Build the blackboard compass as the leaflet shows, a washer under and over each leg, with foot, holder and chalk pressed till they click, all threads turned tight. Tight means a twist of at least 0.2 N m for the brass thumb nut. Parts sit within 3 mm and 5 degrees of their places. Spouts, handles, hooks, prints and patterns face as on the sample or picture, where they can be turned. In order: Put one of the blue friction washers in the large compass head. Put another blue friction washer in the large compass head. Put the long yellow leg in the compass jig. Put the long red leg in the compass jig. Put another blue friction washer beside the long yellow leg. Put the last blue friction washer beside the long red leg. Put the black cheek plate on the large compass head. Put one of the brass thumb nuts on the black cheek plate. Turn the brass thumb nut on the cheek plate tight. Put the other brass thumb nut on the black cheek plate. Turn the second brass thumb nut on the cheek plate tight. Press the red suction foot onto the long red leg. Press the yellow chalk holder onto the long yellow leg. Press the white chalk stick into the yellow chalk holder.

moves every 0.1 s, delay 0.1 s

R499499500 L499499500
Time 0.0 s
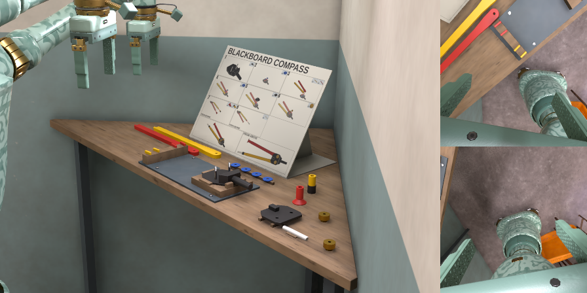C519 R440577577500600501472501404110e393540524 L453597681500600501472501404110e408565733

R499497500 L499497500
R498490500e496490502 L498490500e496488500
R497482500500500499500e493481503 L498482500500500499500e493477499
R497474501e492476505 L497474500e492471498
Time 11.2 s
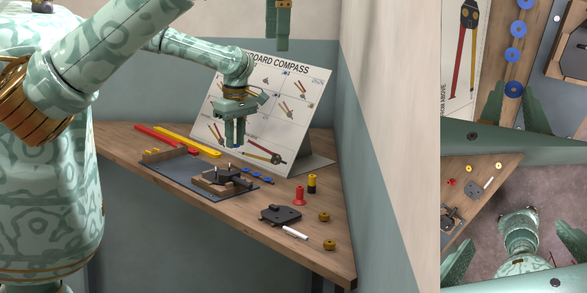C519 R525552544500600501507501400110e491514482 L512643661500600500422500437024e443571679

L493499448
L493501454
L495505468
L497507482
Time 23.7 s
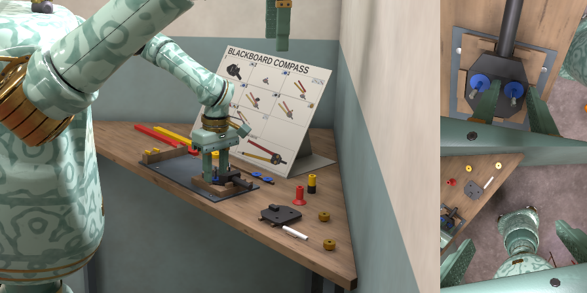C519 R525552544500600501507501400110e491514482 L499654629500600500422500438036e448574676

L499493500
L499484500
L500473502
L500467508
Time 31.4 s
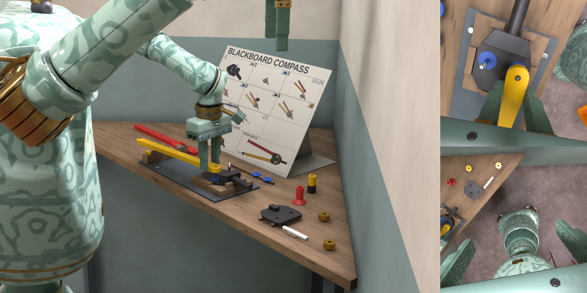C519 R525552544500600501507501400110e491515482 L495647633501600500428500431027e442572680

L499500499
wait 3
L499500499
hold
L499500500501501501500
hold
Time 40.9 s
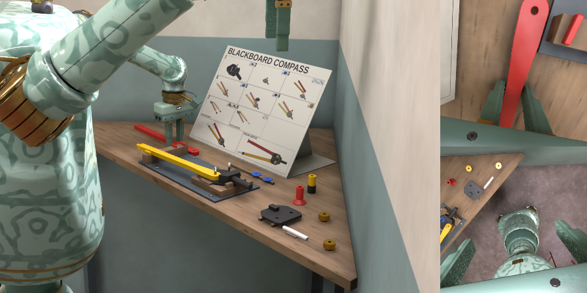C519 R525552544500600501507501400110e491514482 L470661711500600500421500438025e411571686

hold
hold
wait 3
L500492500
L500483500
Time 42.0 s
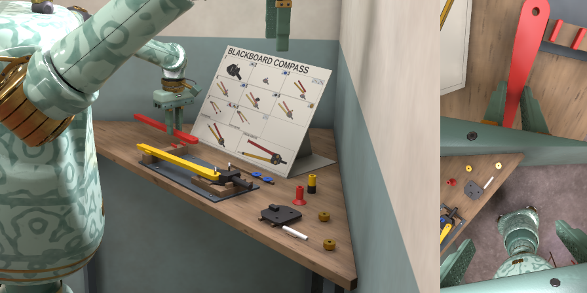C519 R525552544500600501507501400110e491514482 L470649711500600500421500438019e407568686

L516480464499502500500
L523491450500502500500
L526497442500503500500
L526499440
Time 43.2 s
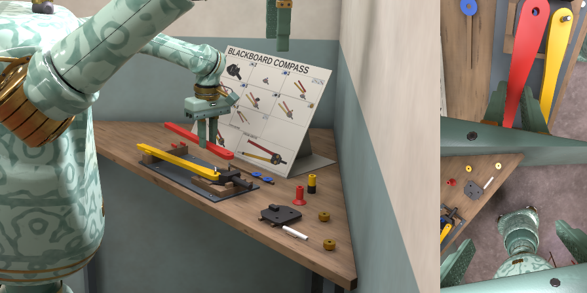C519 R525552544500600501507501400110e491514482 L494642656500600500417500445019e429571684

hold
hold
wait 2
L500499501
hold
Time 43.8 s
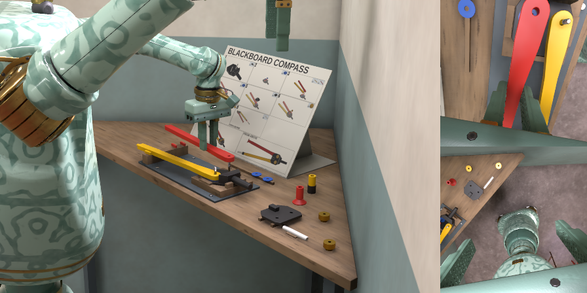C519 R525552544500600501507501400110e491515482 L494643655500600500417500445019e429572684

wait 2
L499500500
L499502501
L500504501
L500505501
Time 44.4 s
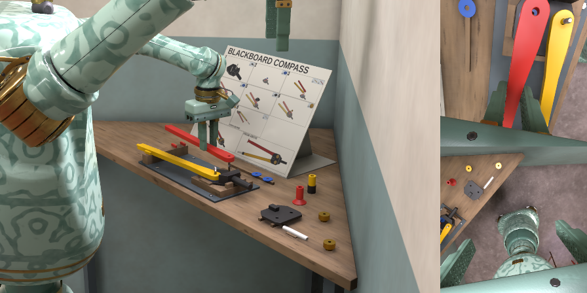C519 R525552544500600501507501400110e491515482 L494644656500600500417500445019e429572684

L500505500
L499505500
L499505500
L500504499
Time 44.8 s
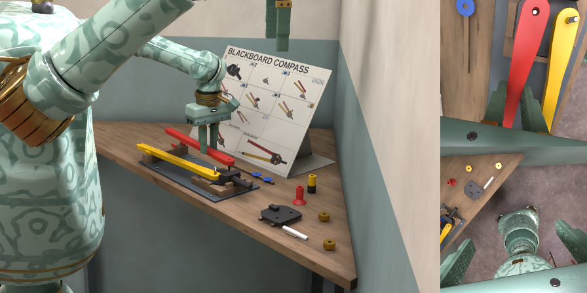C519 R525552544500600501507501400110e491515482 L494646656500600500417500445019e429573684

L500503499
L500502500
L499501501
hold
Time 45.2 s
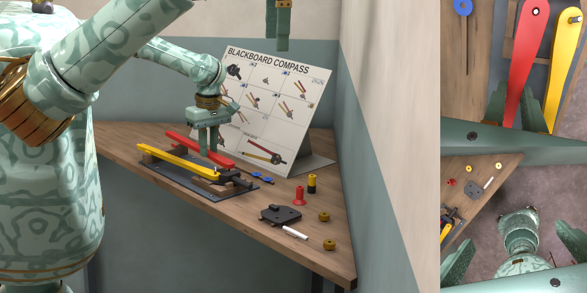C519 R525552544500600501507501400110e491515482 L495648656500600500417500445019e430573684

L499500500
L499501499
L499501499
L500502500
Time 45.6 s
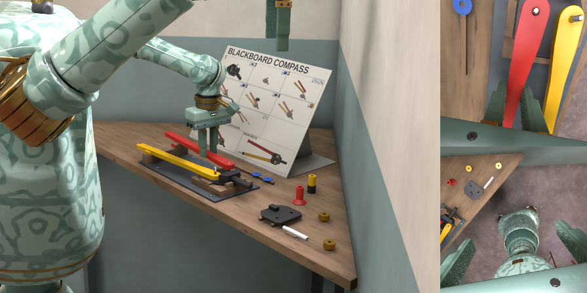C519 R525552544500600501507501400110e491515482 L494648656500600500417500445019e429573684

L500502500
hold
hold
hold
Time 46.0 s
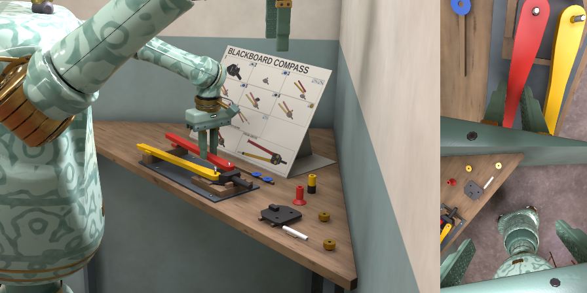C519 R525552544500600501507501400110e491515482 L494649656500600500417500445019e430574684

L499500500
L499502500500499500500
L499504500
L499504499
L500503499
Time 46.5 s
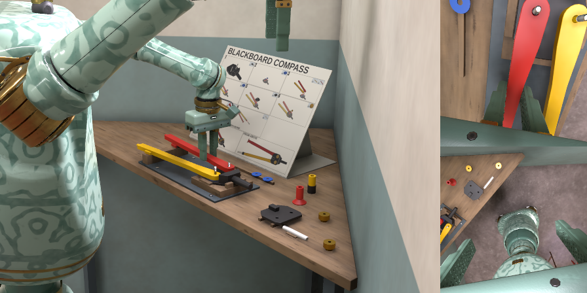C519 R525552544500600501507501400110e491515482 L494651656500600501417500444019e430574683

L500503500
L501503500499501499500
L501503500499502499500
hold
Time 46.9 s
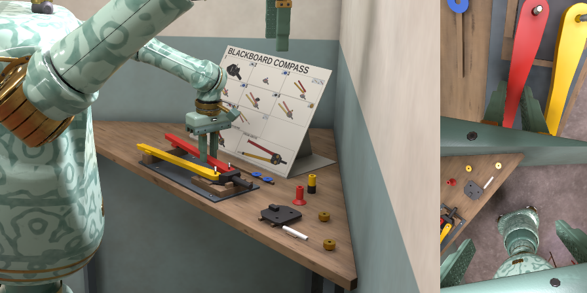C519 R525552544500600501507501400110e491515482 L494652656500600501417500445019e431575683

L500503500
hold
L499504500
hold
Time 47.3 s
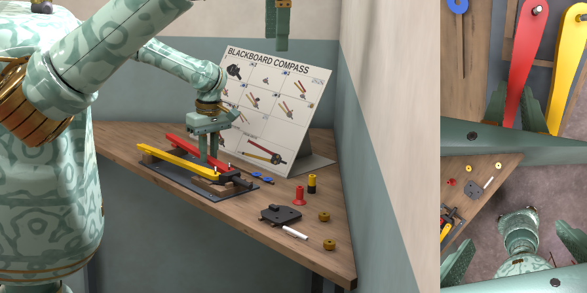C519 R525552544500600501507501400110e491515482 L495652656500600501416500445019e431575683

L500500500500500500500
L501500501
hold
L499500500500500500500
hold
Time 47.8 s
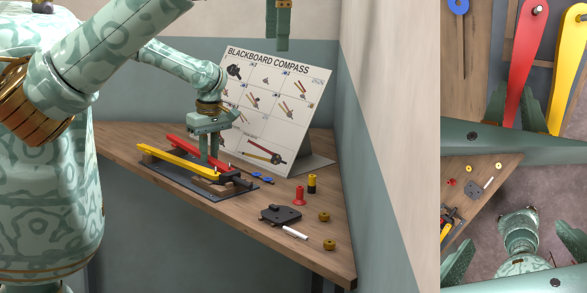C519 R525552544500600501507501400110e491515482 L495652656500600500416500445019e431575683

hold
L500500500500500500511
hold
hold
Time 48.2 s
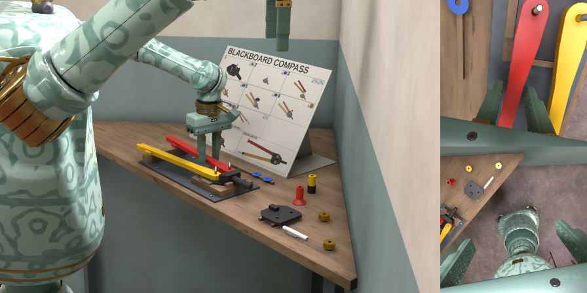C519 R525552544500600501507501400110e491515482 L495652656500600500416500445030e430575683

L500499500
hold
hold
L500493500500500500505
L501485500
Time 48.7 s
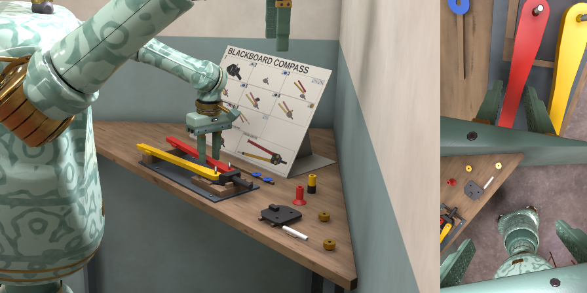C519 R525552544500600501507501400110e491515482 L495652656500600500416500445031e431575683

L506476498
L514472497500499500500
L532481494500497500500
L549494491500496500500
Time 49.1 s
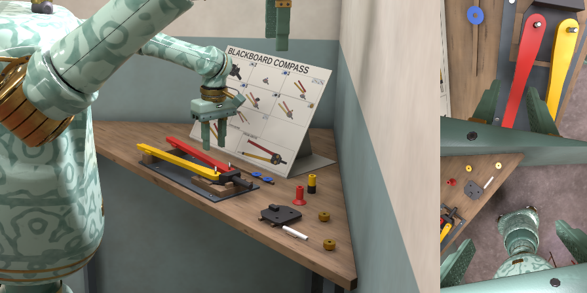C519 R525552544500600501507501400110e491514482 L500642656500600500417500444035e432572683

L557501490501495500500
L554506491501495500500
L537517494
L519528497
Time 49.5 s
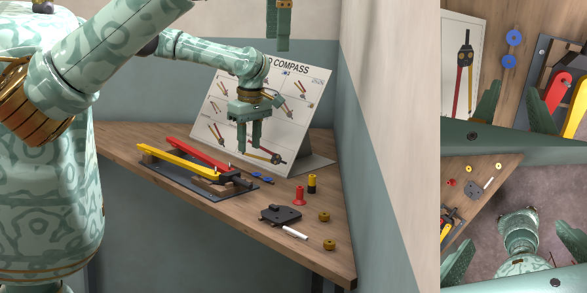C519 R525552544500600501507501400110e491515482 L522643651499600500421499439035e452575674

L507527499
L502520500500499499500
L500511500
hold
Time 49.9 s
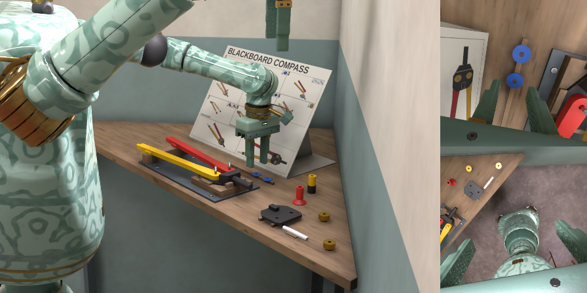C519 R525552544500600501507501400110e491515482 L525654651499600500422499438035e457580669

hold
hold
L499505499
L499510498
L500512498
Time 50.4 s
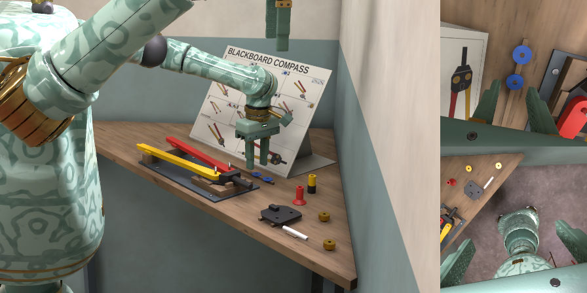C519 R525552544500600501507501400110e491515482 L525655650500600500422500438035e457581669

L500511499
L500507500
hold
hold
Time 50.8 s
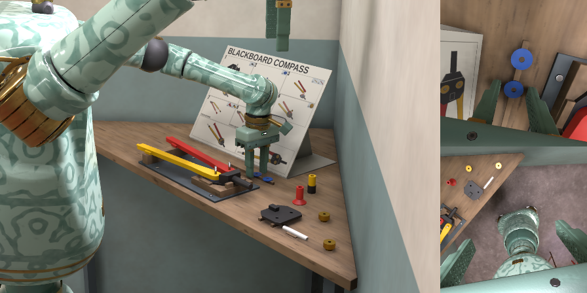C519 R525552544500600501507501400110e491515482 L525660650500600500422500438035e458584668

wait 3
L499499499
Le501496500
hold
hold
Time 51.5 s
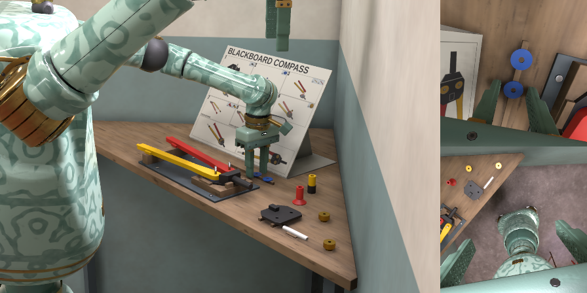C519 R525552544500600501507501400110e491514482 L525659650500600500422500438035e458583668

hold
L500500500501500500482
hold
hold
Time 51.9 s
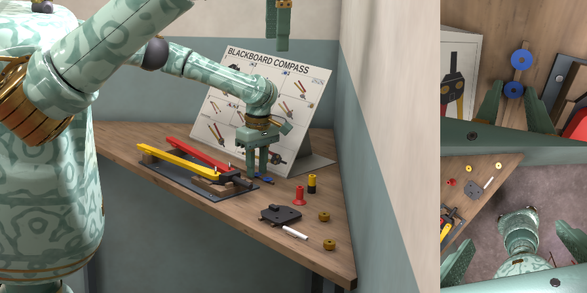C519 R525552544500600501507501400110e491514482 L525659650500600500422500438025e458583668

hold
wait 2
L499493500
L499484500
L500472499
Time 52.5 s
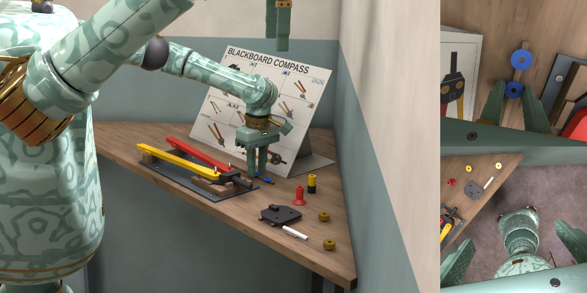C519 R525552544500600501507501400110e491514482 L525659650500600501422500438025e458582668

L498465497
L489467491499500500500
L478474482
L465485473
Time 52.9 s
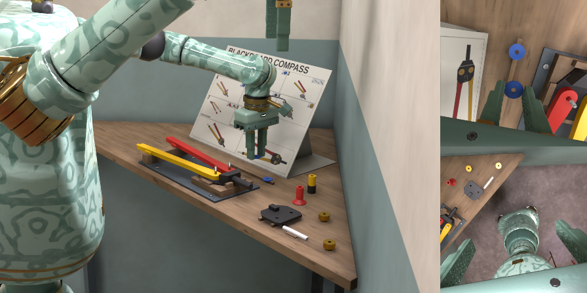C519 R525552544500600501507501400110e491514482 L524645648501600500422501438025e456576672

L456494466
L455500465
L460502469
L472505478
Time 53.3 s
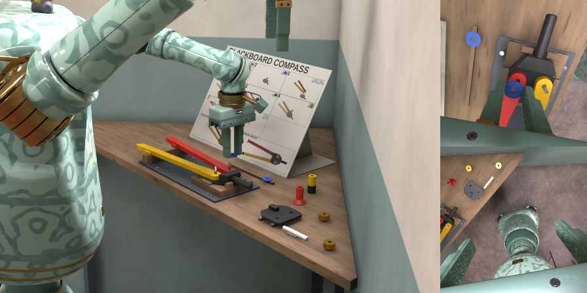C519 R525552544500600501507501400110e491514482 L507641636501600501422501438025e448573677

L484508488
L492506495
L497502498
hold
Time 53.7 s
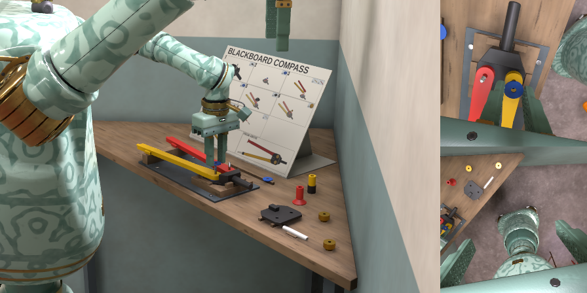C519 R525552544500600501507501400110e491514482 L499644629500600500422500438025e445574678

hold
L500500500
L500502500
L500504501
L500505501
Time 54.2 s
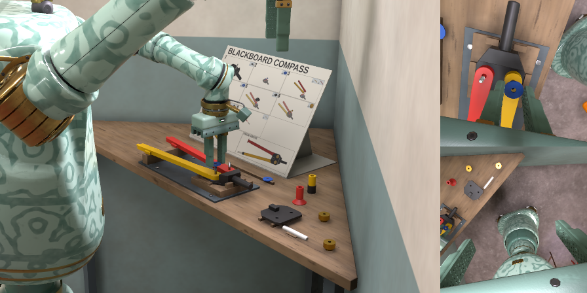C519 R525552544500600501507501400110e491514482 L499644629500600500422500438025e446575678

L500505500
L499505500
L499505500
L500504500
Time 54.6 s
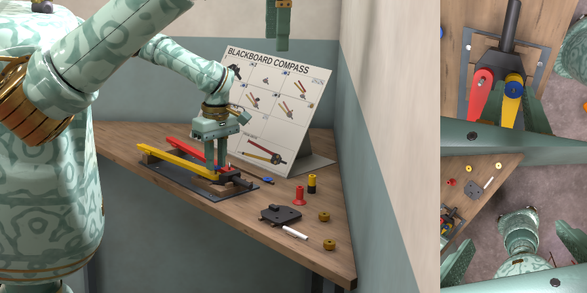C519 R525552544500600501507501400110e491514482 L499647630500600500422500438025e446576677

L500504499
L500503499
L500502500
hold
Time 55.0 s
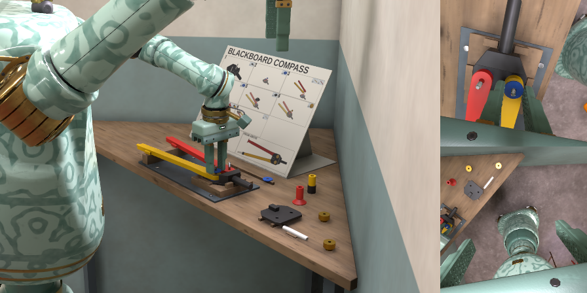C519 R525552544500600501507501400110e491514482 L499648629500600500422500438025e446577677

L499502501
L499502500
L499503500
L499505500
L499507500
L499500500
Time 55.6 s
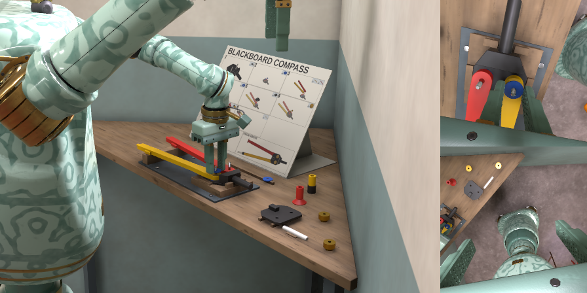C519 R525552544500600501507501400110e491514482 L499649629500600500422500438025e446577677

L500494500
hold
hold
hold
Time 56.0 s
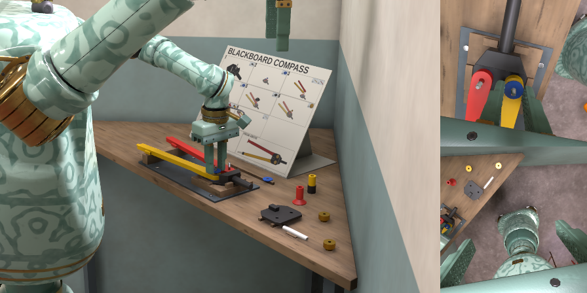C519 R525552544500600501507501400110e491514482 L499648630500600500422500438025e446577677

hold
L499499499
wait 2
L500500500
hold
L499501501
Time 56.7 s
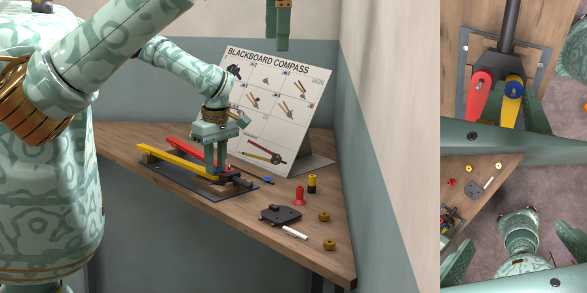C519 R525552544500600501507501400110e491514482 L499648629500600500422500438025e446577677

L498501500
hold
L499501499
L499503499
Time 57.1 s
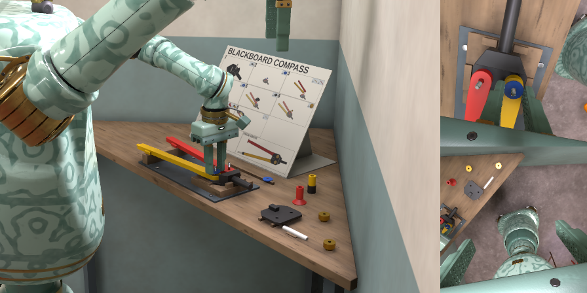C519 R525552544500600501507501400110e491514482 L498649629500600500422500438025e445577677

L500504500
L500503500
hold
hold
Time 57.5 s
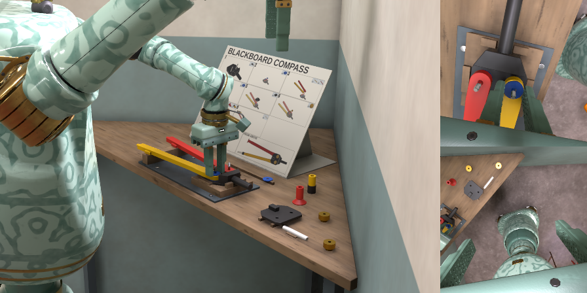C519 R525552544500600501507501400110e491514482 L498650629500600500422500438025e446577677

L500500500500500500511
hold
hold
hold
hold
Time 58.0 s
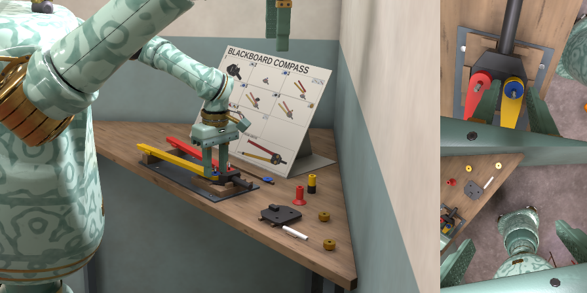C519 R525552544500600501507501400110e491514482 L498650629500600500422500438036e446578677

hold
L499492500
L501484500
L511479504
L522479509
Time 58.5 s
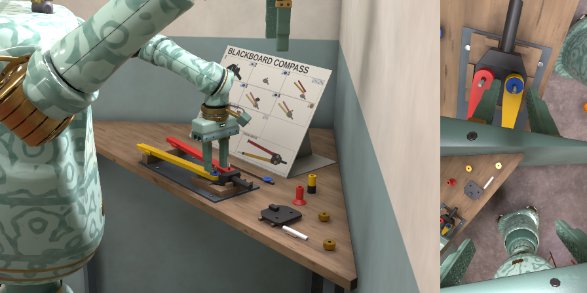C519 R525552544500600501507501400110e491514482 L499646630500600500422500438036e446576677

L539486516
L552495521
L556501522
L552506521
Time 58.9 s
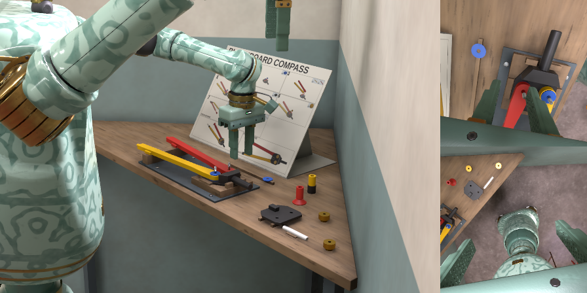C519 R525552544500600501507501400110e491514482 L521642638499600499422499438036e457575671

L536518515
L520528509
L508527504501500499500
L502520501
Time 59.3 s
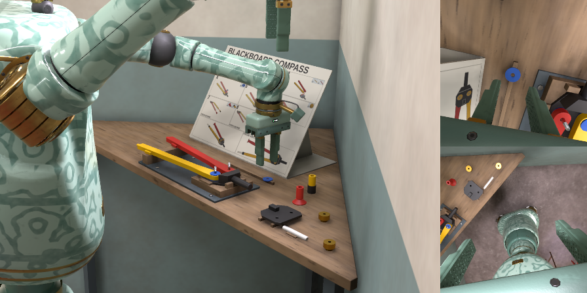C519 R525552544500600501507501400110e491514482 L532651642499600499422499438036e464581664

L499511500
L499504500
hold
hold
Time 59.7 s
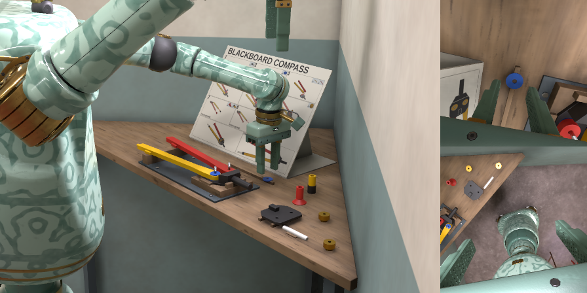C519 R525552544500600501507501400110e491514482 L532654642500600500422500438036e464582663

L500505499
L500510497
L500512498
L500511499
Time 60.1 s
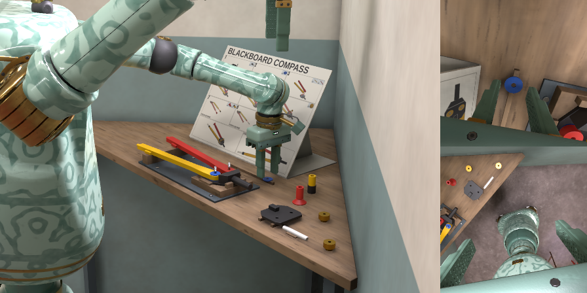C519 R525552544500600501507501400110e491514482 L532657642500600500422500438036e464583663

L499507500
hold
hold
hold
L500499499500500500481
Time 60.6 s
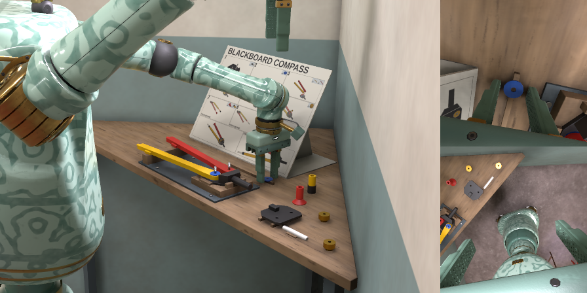C519 R525552544500600501507501400110e491514482 L532660642500600500422500438036e464585662

hold
hold
hold
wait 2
L499492500
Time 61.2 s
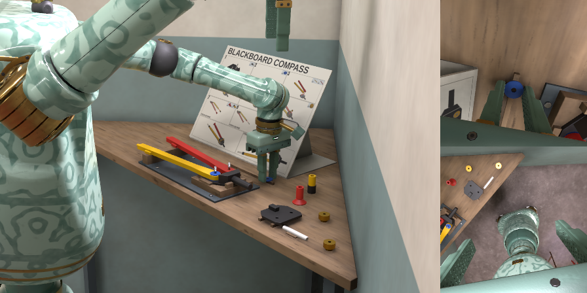C519 R525552544500600501507501400110e491514482 L532659642500600500422500438025e464585662

L499482500
L499470500
L496463499e496479509
L481466495e487479516
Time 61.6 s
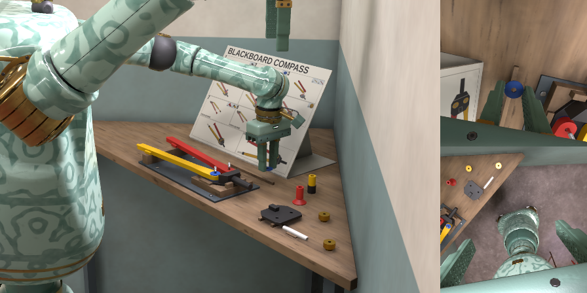C519 R525552544500600501507501400110e491514482 L531650642500600500422500438025e464582664

L464476492e477484522
L453488489
L450498488
L461505491
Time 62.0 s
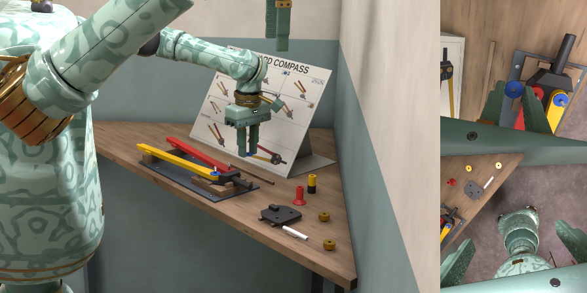C519 R525552544500600501507501400110e491514482 L513641638501600501421501438025e451574675

L476508494
L490506497
hold
L499500500
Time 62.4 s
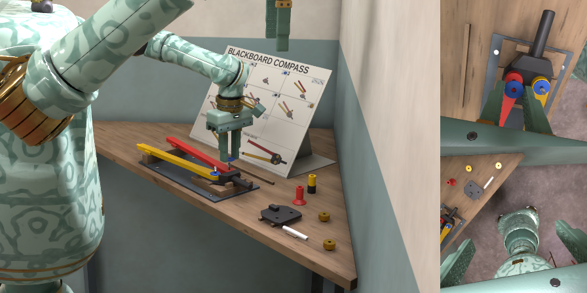C519 R525552544500600501507501400110e491514482 L507644636500600500422500438025e448575676

hold
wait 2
L500501500
L499503500
L499504499
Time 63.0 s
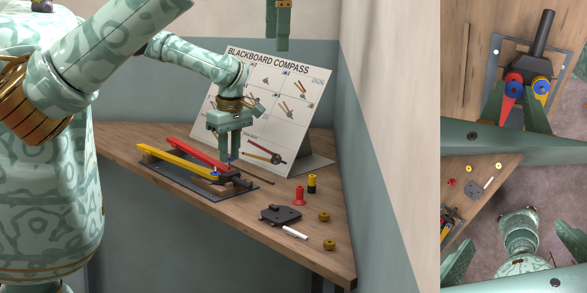C519 R525552544500600501507501400110e491514482 L507644636500600500422500438025e448575676

L499505499
L499505500
L500505500
L500505500
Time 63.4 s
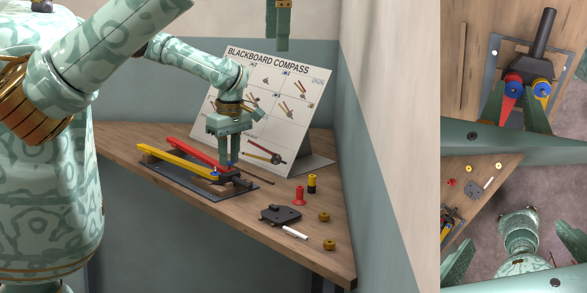C519 R525552544500600501507501400110e491514482 L507646636500600500422500438025e448576676

L500504499
L500503500
L500502501
L499501500
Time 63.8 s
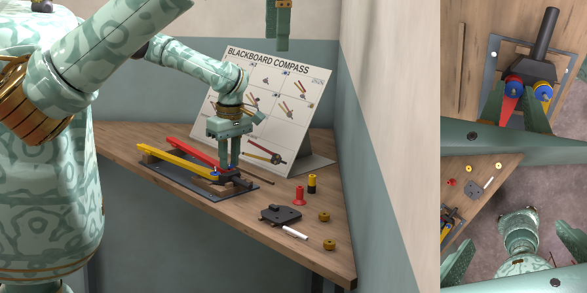C519 R525552544500600501507501400110e491514482 L507648636500600500422500438025e448577676

L499501500
hold
L499500499
L499501499
